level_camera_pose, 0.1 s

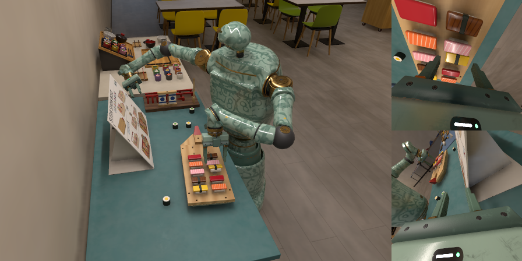R -345 809 1544, 39 33 -86, -86 48 -20, 40. L 97 839 983, 4 96 -29, 99 0 12, 74. Base. Camera 1713, 1 57 82, 100 -1 0
R414702636539533414414548480040 L524710496504596471599500512074 B500500500

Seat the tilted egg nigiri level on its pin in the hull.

R414702636539533414415548480040 L525714494504596471599500513074
